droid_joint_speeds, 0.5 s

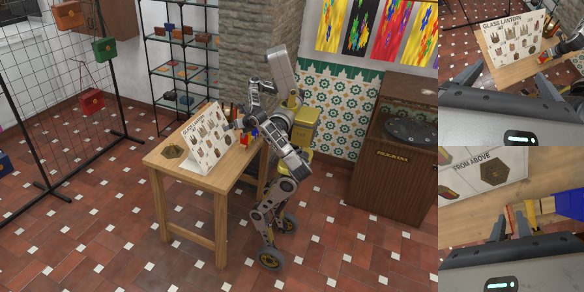R joints 90 15 -98 131 -110 93 121, 298 -21 109, 30 -2 -95, -9 -100 0, 24. L joints 94 133 -39 131 -34 81 -22, 205 335 406, 66 -41 -63, -58 -81 -9, 110. Torso joints 430. Base. Camera -295 1506 1223, 36 -72 -59, -89 -45 -1

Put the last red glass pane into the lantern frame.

[0.00, 0.00, 0.00, 0.00, 0.00, 0.00, 0.00, 1.00, 0.00, 0.00, 0.00, 0.00, 0.00, 0.00, 0.00, 0.00, 0.000, 0.000, 0.000, 0.000]
